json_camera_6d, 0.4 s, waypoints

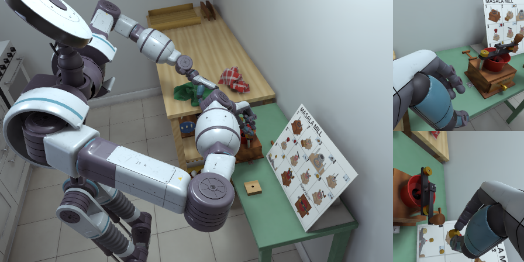R 225 -8 1372, 57 72 40, 41 -67 63, 4, tips 21 42 153, 24 76 155, 9 56 80. L 67 -119 1685, 8 99 8, -99 7 8, 34, tips 21 -31 153, 34 -85 155, 9 -85 154. Base. Camera 1111, -11 -77 -63
{"right": {"position": [0.225, -0.008, 1.372], "rotation": [-0.715, 0.197, 0.671, 0.405, -0.665, 0.627], "gripper": 0.004, "thumb": [0.021, 0.042, 0.153], "index": [0.024, 0.076, 0.155], "middle": [0.009, 0.056, 0.080]}, "left": {"position": [0.067, -0.119, 1.685], "rotation": [-0.079, 0.081, -0.994, -0.994, 0.072, 0.084], "gripper": 0.034, "thumb": [0.021, -0.031, 0.153], "index": [0.034, -0.085, 0.155], "middle": [0.009, -0.085, 0.154]}, "base": [0.000, 0.000, 0.000]}

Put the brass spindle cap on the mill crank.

{"right": {"position": [0.208, -0.065, 1.453], "rotation": [-0.738, 0.237, 0.632, 0.341, -0.678, 0.652], "gripper": 0.000, "thumb": [0.022, 0.048, 0.152], "index": [0.025, 0.069, 0.153], "middle": [0.009, 0.056, 0.079]}, "left": {"position": [0.067, -0.118, 1.685], "rotation": [-0.079, 0.077, -0.994, -0.994, 0.070, 0.084], "gripper": 0.034, "thumb": [0.021, -0.030, 0.153], "index": [0.034, -0.085, 0.155], "middle": [0.009, -0.085, 0.154]}, "base": [0.000, 0.000, 0.000]}
